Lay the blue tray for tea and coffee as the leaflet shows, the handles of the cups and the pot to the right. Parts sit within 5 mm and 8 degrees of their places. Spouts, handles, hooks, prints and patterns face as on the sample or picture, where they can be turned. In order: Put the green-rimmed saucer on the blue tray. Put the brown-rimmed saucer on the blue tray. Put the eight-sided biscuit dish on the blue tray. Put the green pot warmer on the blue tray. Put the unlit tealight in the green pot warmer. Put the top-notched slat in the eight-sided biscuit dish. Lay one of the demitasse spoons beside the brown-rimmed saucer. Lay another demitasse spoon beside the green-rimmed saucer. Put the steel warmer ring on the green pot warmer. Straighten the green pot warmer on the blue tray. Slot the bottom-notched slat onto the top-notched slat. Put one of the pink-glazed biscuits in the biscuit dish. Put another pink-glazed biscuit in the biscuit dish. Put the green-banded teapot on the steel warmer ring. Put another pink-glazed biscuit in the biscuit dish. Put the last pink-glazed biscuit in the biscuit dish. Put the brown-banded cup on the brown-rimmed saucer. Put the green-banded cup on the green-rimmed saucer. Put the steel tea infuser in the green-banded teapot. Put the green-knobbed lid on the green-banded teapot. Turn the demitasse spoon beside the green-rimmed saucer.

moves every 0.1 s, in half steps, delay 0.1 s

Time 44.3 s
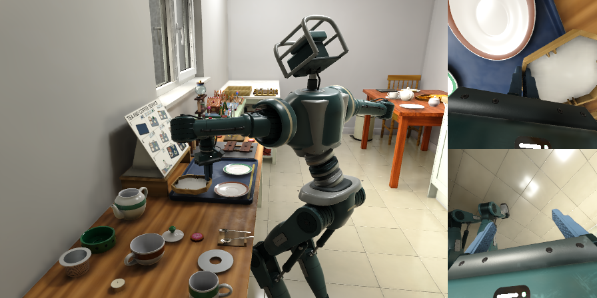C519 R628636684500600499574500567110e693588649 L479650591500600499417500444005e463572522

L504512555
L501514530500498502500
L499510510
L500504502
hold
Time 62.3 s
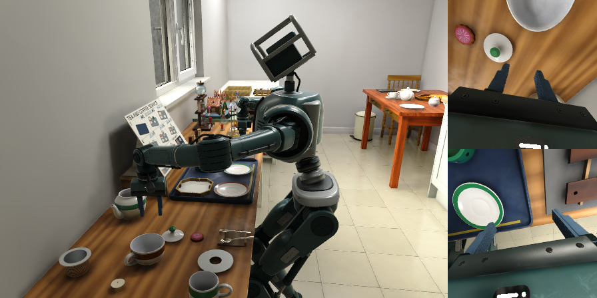C519 R523636673501600500514500599110e596588688 L434642496499600502400500492050e491571451

L478500397
L475500399498498500500
L476500397498496500500
L476500397e509500493
L478502397498498500500e504498496
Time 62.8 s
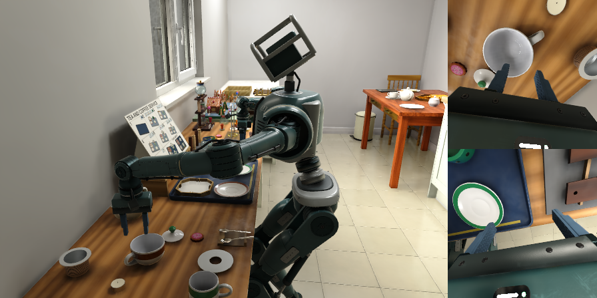C519 R523636673501600500514500599110e596588688 L428642468500600501401500490050e498572445

L477504401
L479518407498498500500
L479530417
L484540434
L489542454500498502500
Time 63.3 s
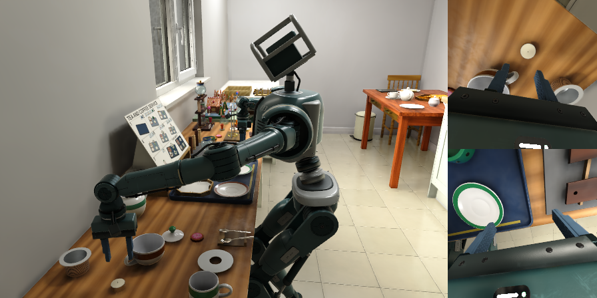C519 R523636673501600500514500599110e596587688 L423647444501600501401501488050e496575447

L495528475
hold
L500500500498500500500
hold
L500502500
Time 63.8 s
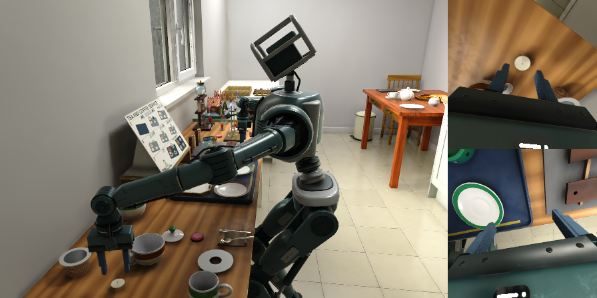C519 R523636673501600500514500599110e596587688 L422651439500600501401500488050e494578449

L498514500
L498528500
L500536500
L500538502
L500534502
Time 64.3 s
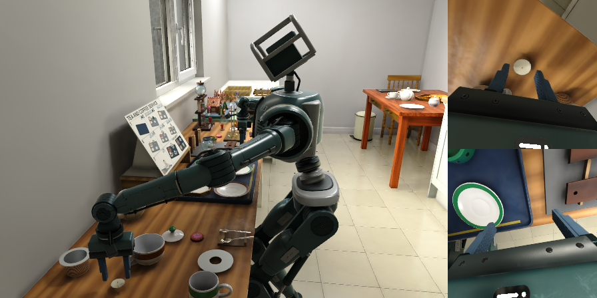C519 R523636673501600500514500599110e596587688 L422658439500600500401500487050e492580450

L500528500
L500520498
L500516500
hold
hold
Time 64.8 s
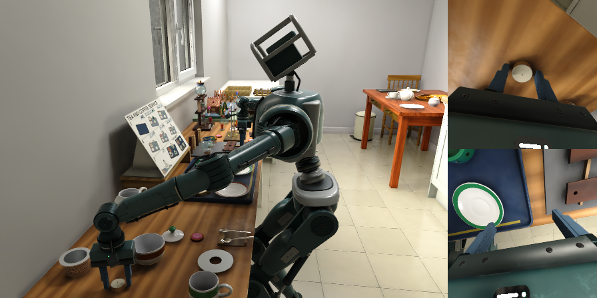C519 R523636673501600500514500599110e596587688 L422664439500600500401500487050e491584452

L500500500
hold
L500500500500500500489
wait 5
L500500500500500500497
hold
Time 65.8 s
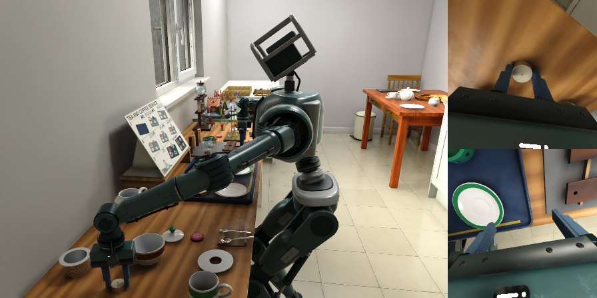C519 R523636673501600500514500599110e596587688 L422664439500600500401500487039e491584452

hold
hold
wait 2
L500482500
L500464500
L500448500
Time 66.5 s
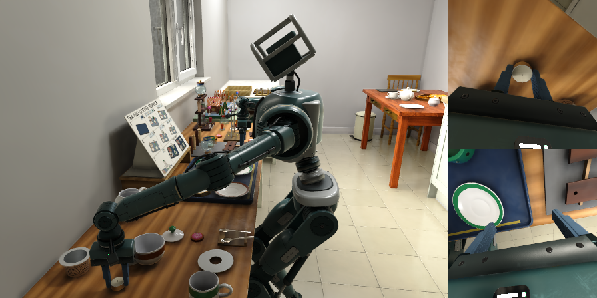C519 R523636673501600500514500599110e596587688 L422661439500600500401500487037e491583452

L500442502
L500434500
L500432500
L500438500
L500450500
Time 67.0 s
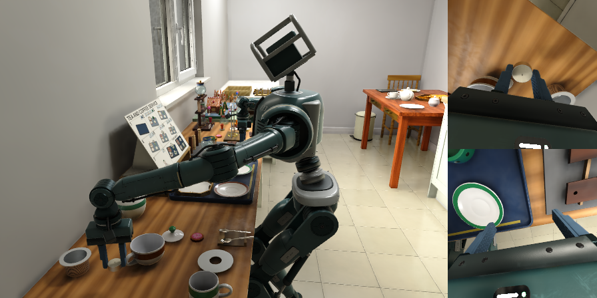C519 R523636673501600500514500599110e596587688 L422645439500600500401500487037e494576448

L500472500
hold
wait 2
L500500500
hold
B499497500
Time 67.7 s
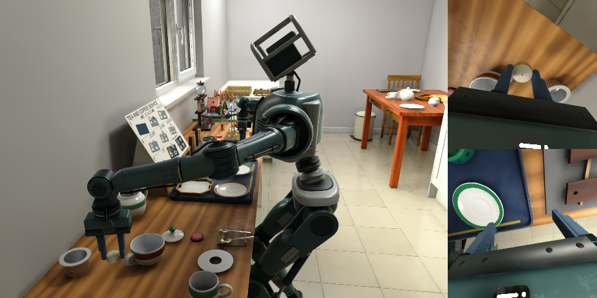C519 R523636673501600500514500599110e596587688 L422640439500600500401500487037e495574447

B499492500
B498486500
B497481500
B496476500
B496472500
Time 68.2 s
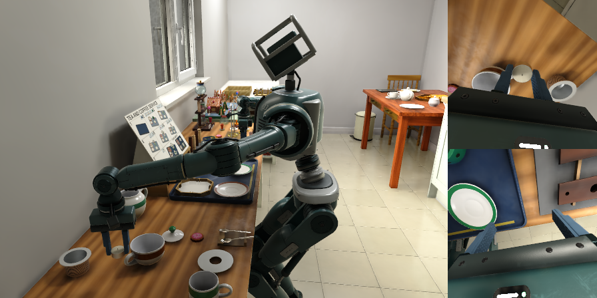C519 R525636679501600500514500599110e597587693 L424640446500600500401500488037e497574453

B495469499
B495467499
B494465500
B494464500
B494464500
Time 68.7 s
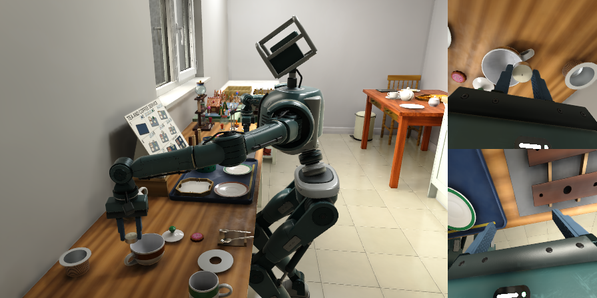C519 R530636696501600500514500599110e602587710 L429640463500600500401500488037e502574469

B495465500
B495467500
B495469500
B496473500
B497477500
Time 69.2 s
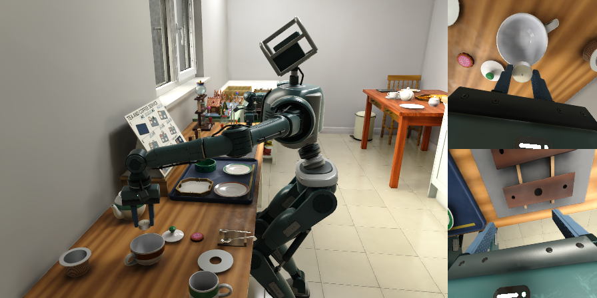C519 R536636714501600500514500599110e608587727 L434640481500600500401500488037e507574487

B497483500
B498488500
B499493500
hold
hold
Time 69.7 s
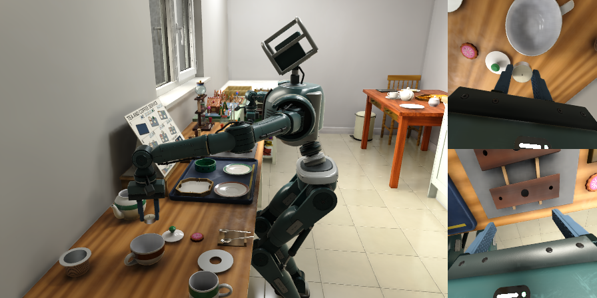C519 R538636721501600499514500599110e610587736 L436640488500600500401500488037e510574495

hold
hold
hold
L509502543
L520502585
L525502601
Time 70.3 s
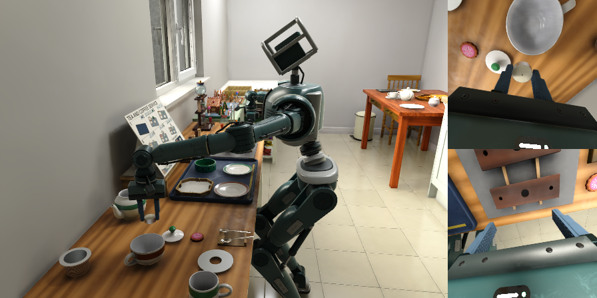C519 R537636721501600500514500599110e610587736 L437640491500600500401500488037e510573495

L523502601
L522504603
L522502603
L525502601
L525504601e480492518
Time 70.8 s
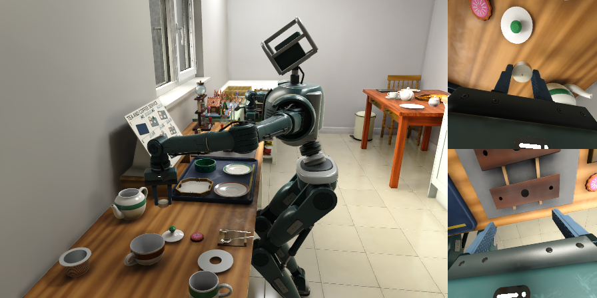C519 R538636721501600500514500599110e610587736 L443640518500600500401500488037e512573493

L523504601
L523502601
L523502601
L525504601500500500500
L525504601
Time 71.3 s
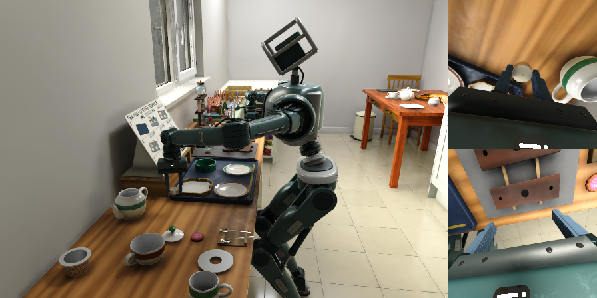C519 R538636721501600500514500599110e610587736 L449641546500600500401500488037e506572499

L523504601
L523504601e459492556
L525502601e459492562
L523502599
L523504599
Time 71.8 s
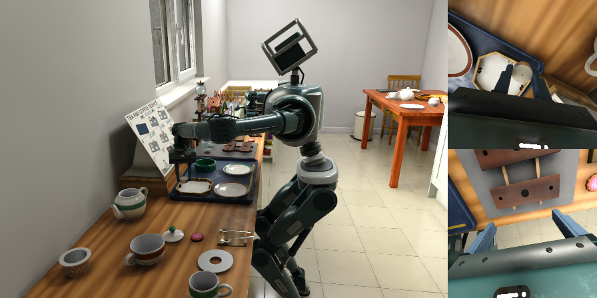C519 R538636721501600500514500599110e610588736 L455642573500600499401500488037e495571513

L523504601
L523502601500502500500
L525502601
L525504601500500500500
L523504601
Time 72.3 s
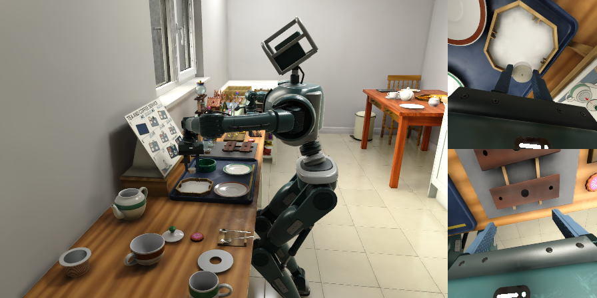C519 R538636721501600500514500599110e610587736 L460643598500600499401500488037e486572532

L523502601
L523502601e495498592
L525502599e497502594
L523502601
L523504599500500500500
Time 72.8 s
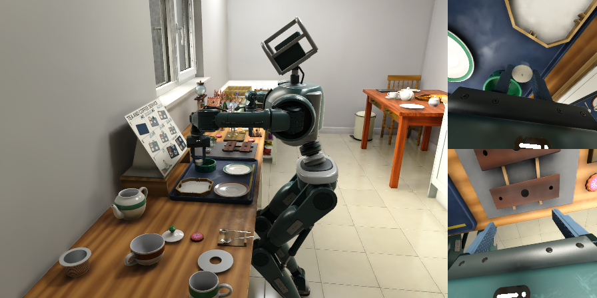C519 R538636721501600500514500599110e610587736 L467644628500600498401500488037e483574557

L522508589
L519514577
L510516552
L505518529
L501512510
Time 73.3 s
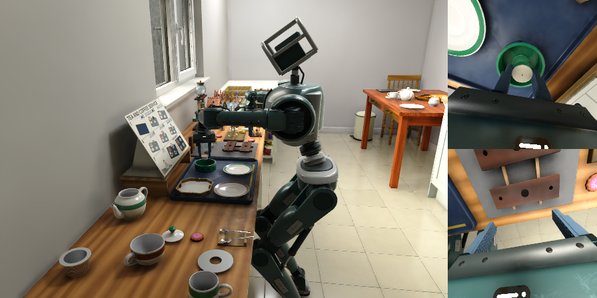C519 R538636721501600500514500599110e610588736 L472647650501600498401500488037e488578579

hold
L500500500
hold
hold
L500512500
L500524500
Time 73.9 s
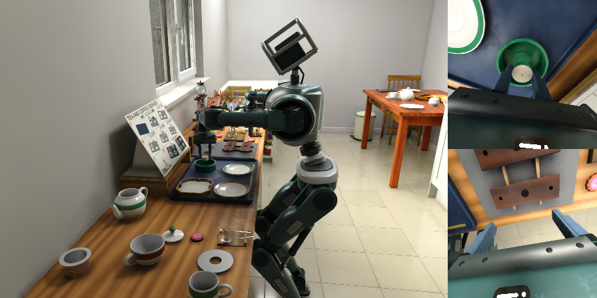C519 R538636721501600500514500599110e610588736 L472648651500600498401500488037e488579580

L500534500
L500538500
L500536500
L500530500
L500522500
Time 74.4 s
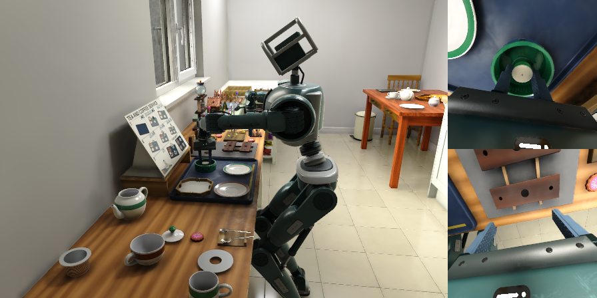C519 R538636721501600500514500599110e610588736 L472658651500600498401500488037e489583582

L500516498
L500510498
hold
hold
L500500500498500498510
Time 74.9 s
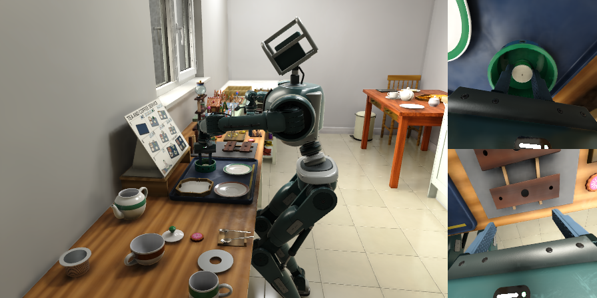C519 R538636721501600500514500599110e610588736 L472661651500600498401500488037e489585582

hold
hold
hold
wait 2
R508504533500516500460 L500474500
R517508564500530500460 L500448500
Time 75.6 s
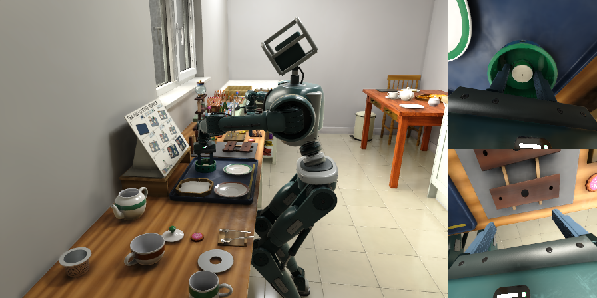C519 R538636721501600500515500599109e610588736 L472660651502600498401501488047e490586582

R521512577500536500460e526512483 L500430496
R519512577500536500460e518514486 L503428488
R517510576500536500460e513510489 L508440467
R519510577500536500460e509504493 L513456441
R519510577502536500460e504502496 L520474418500500500500
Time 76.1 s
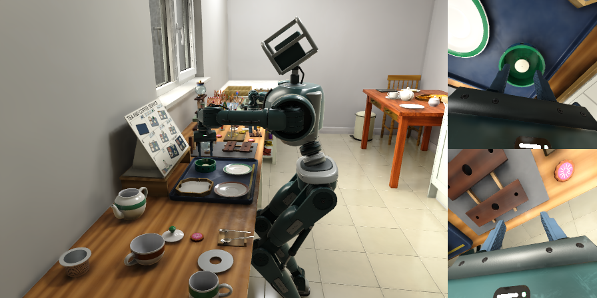C519 R543639742501600499547501588064e616590732 L474643646501600498401501488047e487576577

R519510577502538500460e500500500 L523488404
R519508577500538500466e494502503 L526496396
R517508576500536500500e491500505 L526498394
R517510576502536498500e487496509 L526498394
R517510576502536498500e485494510 L524496394500500500500
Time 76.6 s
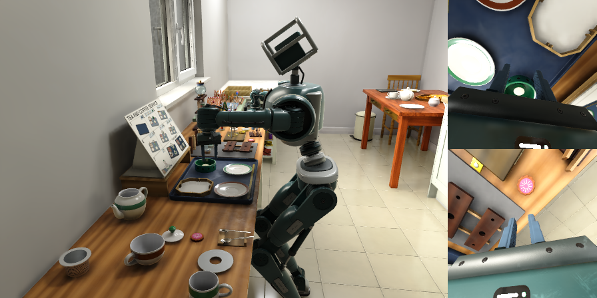C519 R548642763500600499574501567019e616591732 L480640620500600498401500488047e483571550

R519510577502536500500e483498510 L524496394
R519510577500536500500e479498512 L526498394
R519510577500536500500 L526498394
R517510576502536500500 L524498394
R518510575502536500500 L526496394500500498500
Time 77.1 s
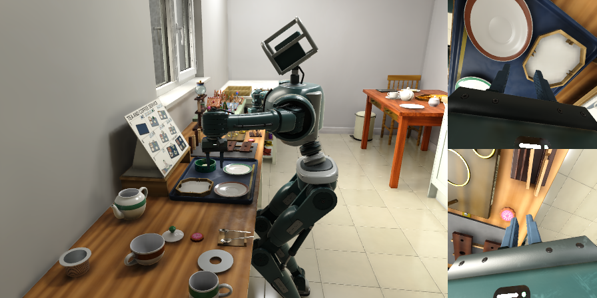C519 R553644784501600499592500538017e610589736 L487639592500600499401499488047e490569522

R518510575502536500500e461486520 L526496394
R517512576500534500500e451484521 L524496396
R518512575500534500500 L524496396
R515510564502530498500 L522496396
R510508550502524498500 L518496395500500500500
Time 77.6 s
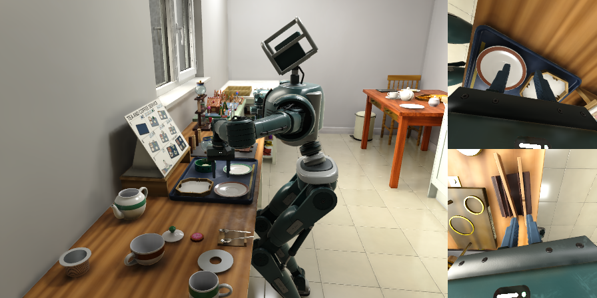C519 R558648804500600498600500506017e598584741 L494638563500600499401500488047e511570495

R505506529502512500500 L514496393
L514496393
L518496395
R500500500 L524496398
L532496399e627526484
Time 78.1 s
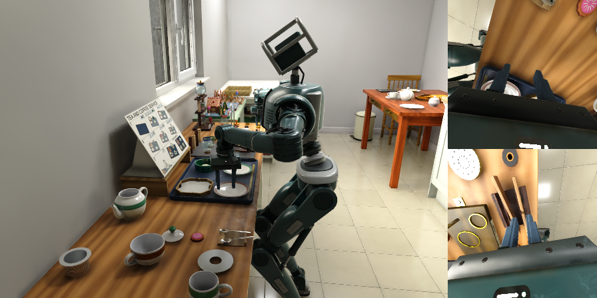C519 R559649809501600499600499499017e591580743 L499636535500600500401500488047e543574478

L535496403
L532496417
L524498432
L513498461500500500500
hold
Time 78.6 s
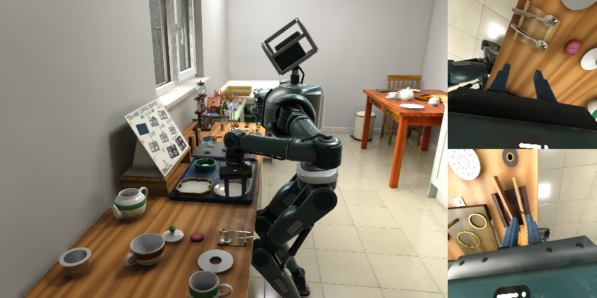C519 R559649809501600499600499499017e591580743 L507635513500600500401500488047e572580477

hold
hold
hold
R500520502
R500538502500502500500
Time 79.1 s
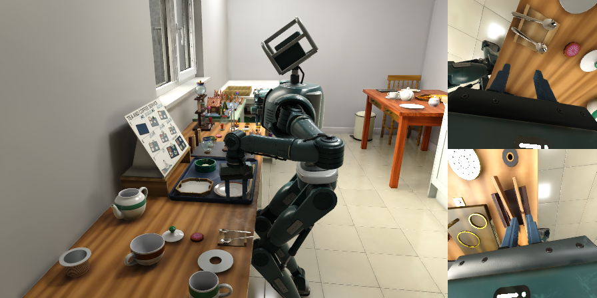C519 R558649809500600499600499499017e591580743 L508635513500600500401500488047e573580477

R500544502500502498500
R500540500
R500532500
R502526500
R500514502
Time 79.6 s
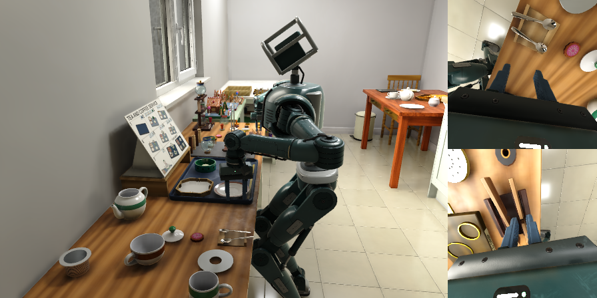C519 R559659809502600499600498498017e584577744 L508635513500600500401500488047e573580477

hold
hold
hold
R500500500500500500483
hold
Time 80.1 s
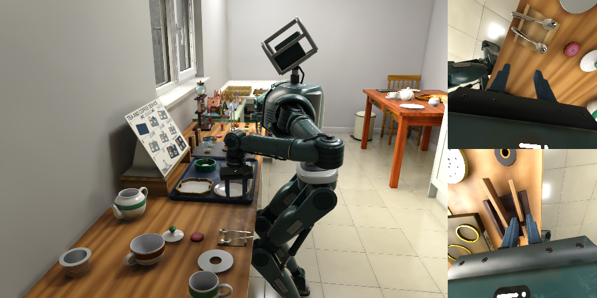C519 R559660809501600499600498498015e581576745 L508635513500600500401500488047e573580477

hold
hold
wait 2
R500474498
R498444498
R500424500e545502493 Le500500498
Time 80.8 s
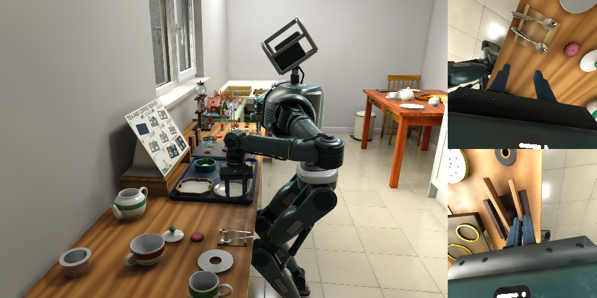C519 R559659809502600499600498498005e584577744 L507635513500600500401500488047e573580477

R502416500e533498496
R500414496e529498497
R495420487
R486440466 L500500500
R474464445
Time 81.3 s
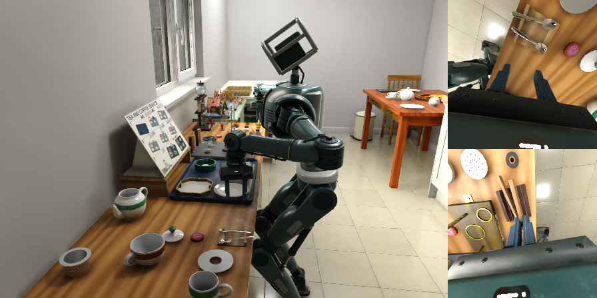C519 R558637808501600500600499498005e594577743 L508635513500600500401500488047e573581477

R465486421498502500500
R457500404
R453506398e538514484
R454508396498502500500e525514489
R454508396e517510492
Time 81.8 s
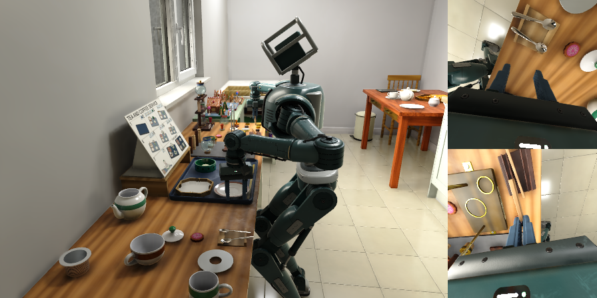C519 R549632787502600500600498497005e605580739 L508635513500600500401500488047e573581477

R454510396e511504495
R454510396498502502500e504500498
R454508396e498496502
R454508396e485496506
R454508396498500500500e479496510
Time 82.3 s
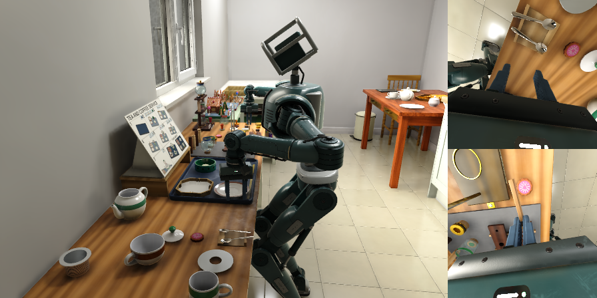C519 R537634760501600501600499495005e608581738 L508635513500600500401500488047e573581477

R454508396498502500500e470494513
R454508396
R453508398498502500500
R455508398
R455506398
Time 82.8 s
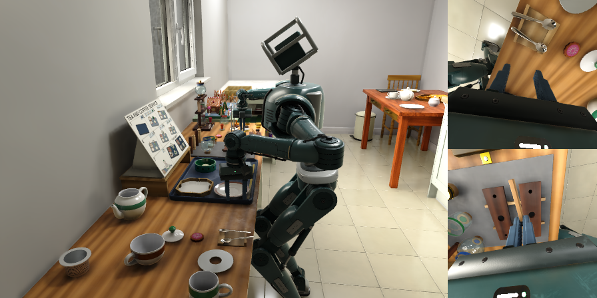C519 R524636732501600500600499493005e598578742 L508635513500600500401500488047e573581477

R453506398500502500500
R453506398
R453506398
R453506398498502502500e394474494
R453506398498504502500
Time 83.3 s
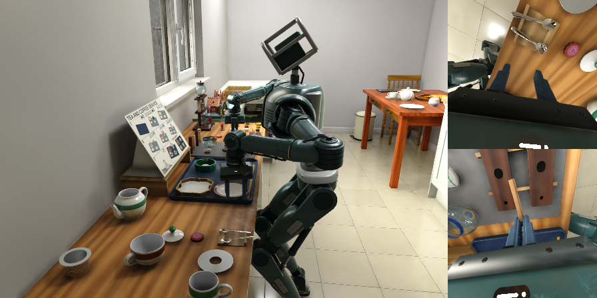C519 R512638705502600501600498492005e574573745 L508635513500600500401500488047e573581477

R455506400
R455506398
R453506398500502500500
R453506398e388488443
R453506398e397490436
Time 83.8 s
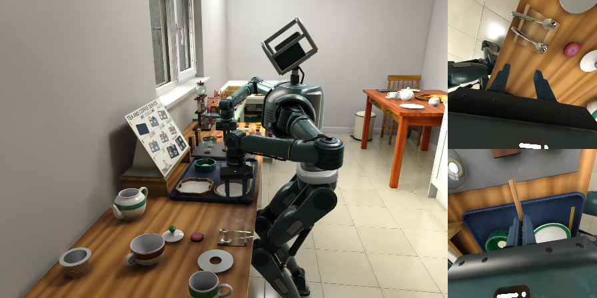C519 R502640680501600500600499490005e542568736 L508635513500600500401500488047e573581477

R455506398498502502500e406494427
R455506398
R453504400500502502500
R455506400
R455508398
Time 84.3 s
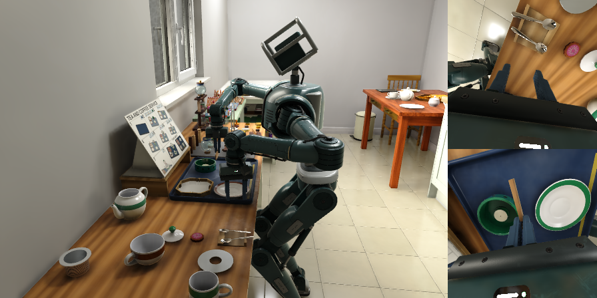C519 R488642650501600500599499488005e517567716 L508635513500600500401500488047e573581477

R455506398500502500500
R455506398
R455506400498502502500
R453508400
R453510400
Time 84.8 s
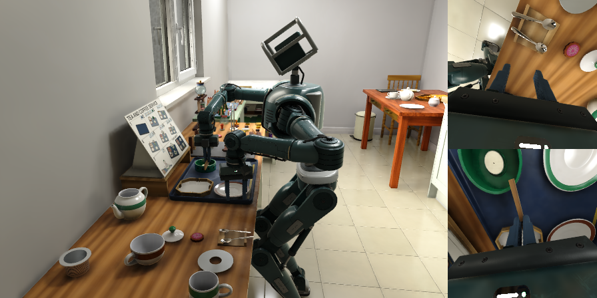C519 R476644622502600501599499487005e503571689 L508635513500600500401500488047e573581477

R455512402500502500500
R460518411
R465524421
R474526447
R483524472
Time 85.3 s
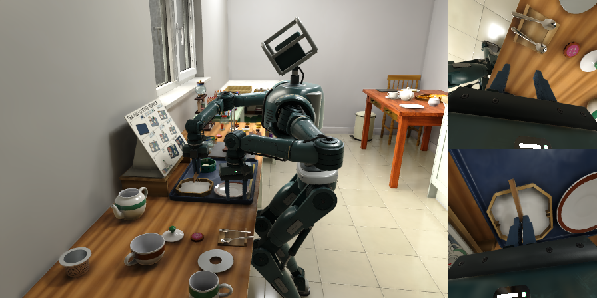C519 R465648597502600500599498485005e500577661 L508635513500600500401500488047e573581477

R491516491
R496506500500500502500
hold
R500500502
hold
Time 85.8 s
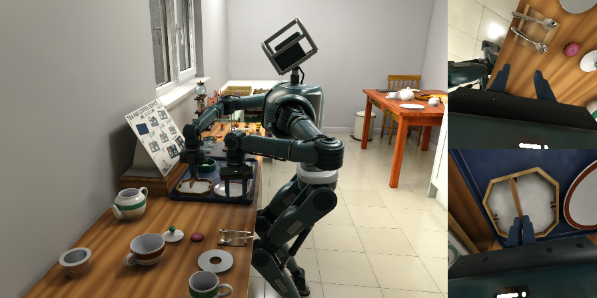C519 R463651593501600500599499485005e501580656 L508635513500600500401500488047e573581477

R502510502
R504518502
R504522502
R502522500
R500522500
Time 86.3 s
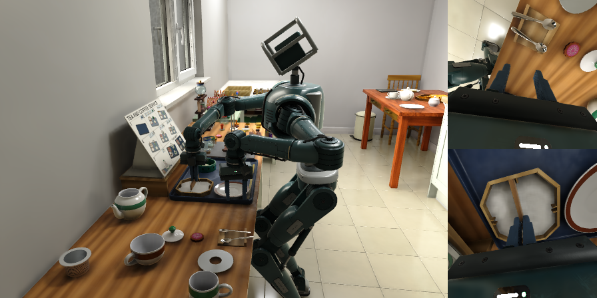C519 R464654593501600500599499485005e501581656 L508635513500600500401500488047e573581477

R500520500
R500516500
R500512500
hold
hold
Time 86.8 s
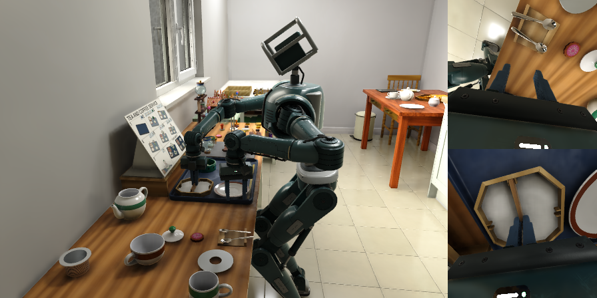C519 R464659593501600500599499486005e501584655 L508635513500600500401500488047e573581477

hold
R500500502500500500510
hold
hold
hold
R500500498
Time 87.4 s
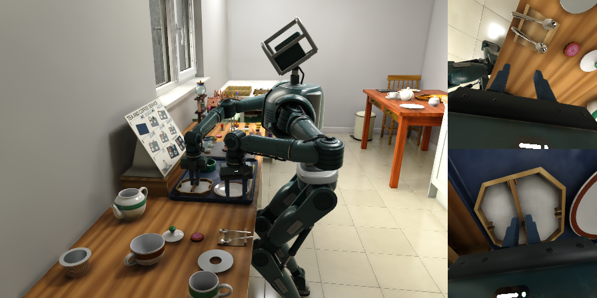C519 R464659593501600500599499486015e501584655 L508635513500600500401500488047e573581477

hold
hold
hold
R502476502 L499504492500516500471
R503454506 L498510484500530500500
R511446523 L500512482500536500500
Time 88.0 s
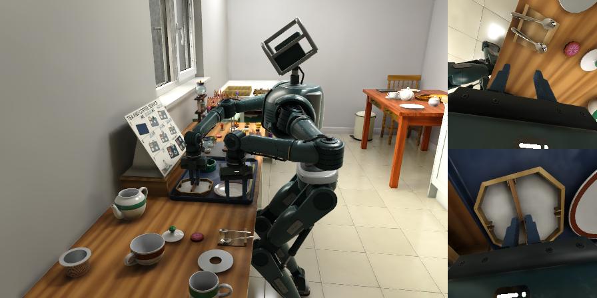C519 R464659593501600500599499486015e501583656 L507635513500600500401500490047e574581477

R523452541 L500510482500536500500
R537466565e495460580 L498508482500536500500
R547480580e503468597 L498510482500536500500
R550488588e511474600 L500510482500536500500
R552492589e517480597 L500510482500536500500
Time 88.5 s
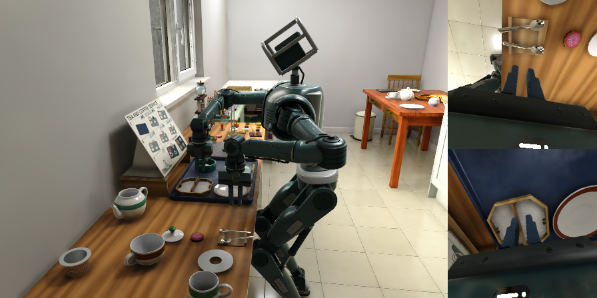C519 R471647607500600500599500486015e500574674 L507639507500600500404500526018e576580478

R554494591 L500510482500536502500
R552492591 L498510484498536502500
R552494591 L500510482498536500500e506502501
R552494591 L498508482500536500500e502504502
R554494591 L498508482500536500500e506502501
